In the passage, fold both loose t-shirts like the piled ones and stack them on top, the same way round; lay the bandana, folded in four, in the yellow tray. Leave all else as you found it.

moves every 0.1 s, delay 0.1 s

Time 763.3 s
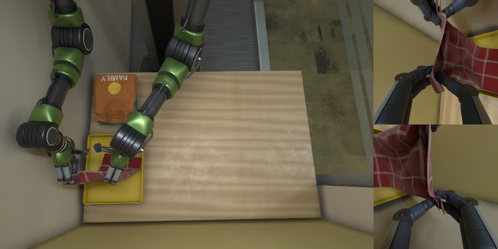C577 R408707248505570429501429430000t500495641i512508644m488506644e411673360 L440707249457563435498571570000t500505642i512494644m488494644e502674349

R501501499
hold
hold
hold
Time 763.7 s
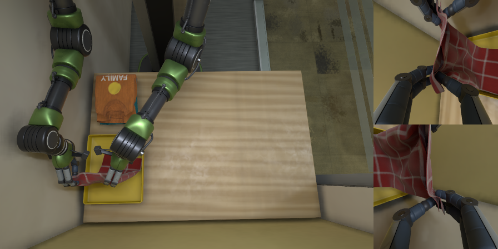C577 R408708248505571429501429429000t500495641i512508644m488506644e411673359 L440708248457563436498571571000t500505642i512494644m488494644e502673348

hold
hold
R500500501
R500500502
R500499503 L500500503
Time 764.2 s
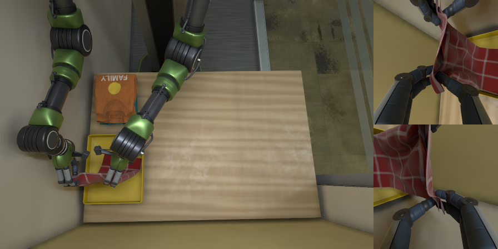C577 R408708248505571429501429429000t500495641i512508644m488506644e411673359 L440708248457563436498571571000t500505642i512494644m488494644e502673348

R500499506 L500500506
R500497509499500500500 L500499509499500500500
R500496512 L500499512
R500495515498500500500 L500498515498500500500
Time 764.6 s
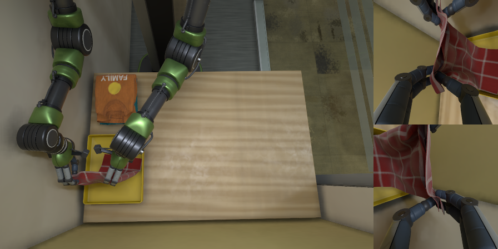C577 R408707249505570429501429430000t500495641i512508644m488506644e411673361 L440708249457563435498571571000t500505642i512494644m488494644e502674349

R500495516 L500498516
R500495517 L500498517498500499500
R500495517499500500500 L500498516
R500495516498500500500 L500498517
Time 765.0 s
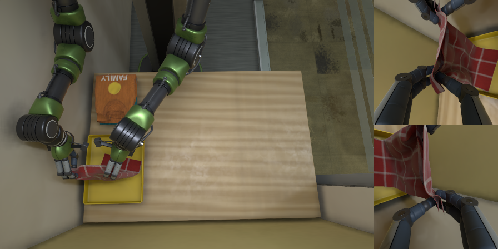C577 R408705254505569428501428431000t500495641i512508644m488506644e411676366 L439707255457562434498572569000t500505642i512494644m488494644e503677354

R500495516 L499498516498501500500
R500495515498500500500 L500498515
R500495513 L500499513
R500497510 L500499510499500500500
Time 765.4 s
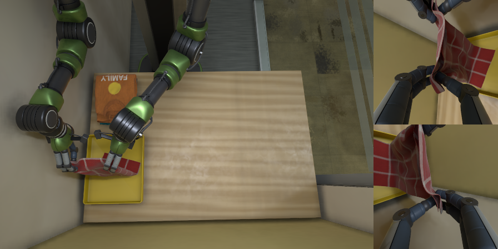C577 R407703260505568427501427432000t500495641i512508644m488506644e412679371 L439706260457561433499574568000t500505642i512494644m488494644e504679359

R500498507 L500500508
hold
R500500502
hold
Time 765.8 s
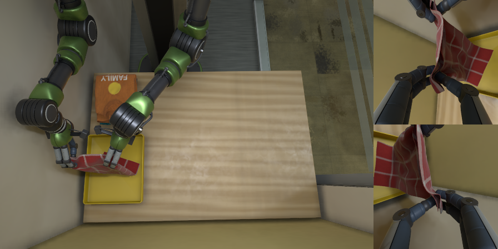C577 R407702262505567426501426433000t500495641i512508644m488506644e412680373 L439705263457561433499574567000t500505642i512494644m488494644e505680361

L500500501
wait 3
R500498502499501500500 L501498502
R500497502 L501496502499500500500
R500494503498500500500 L501493504498500500500
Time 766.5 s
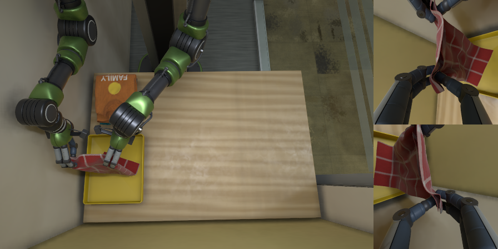C577 R407702262505567426501426433000t500495641i512508644m488506644e412680373 L439705263457561433500574567000t500505642i512494644m488494644e505680361

R501493503497500500500 L501491505497500501500
R501491504497500500500 L501489507497500501500
R500492504497500500500 L501488508497500501500
R500493505497500500500 L501490508497500500500
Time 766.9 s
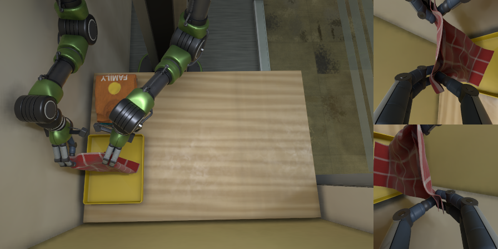C577 R407699263504565424501424435000t500495641i512508644m488506644e412680375 L439701265457558431499576565000t500505642i512494644m488494644e506681363

R500495505497500500500 L500493509497500500500
R500497505497500500500 L500497510
R500498506497500500500 L500499512498500500500
R500500507 L500499513497500500500
